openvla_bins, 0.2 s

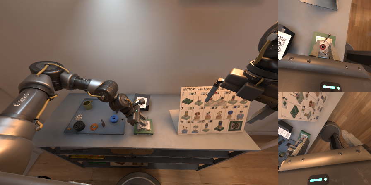R 299 52 313, 0 74 68, 70 48 -53, 110. L 29 173 558, 60 60 53, -2 67 -74, 29. Base. Camera 589, 0 -74 -68

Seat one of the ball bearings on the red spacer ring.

128 128 128 128 128 128 255 128 107 109 128 128 128 67 128 128 128
